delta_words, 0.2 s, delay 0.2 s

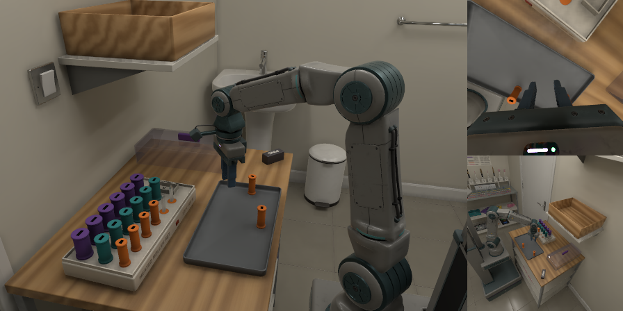R -9 516 845, 0 100 0, -38 0 93, 33. Base. Camera 1450, 0 46 89, 100 -1 0

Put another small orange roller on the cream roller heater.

R right 56 down 14 away 69 cw 1
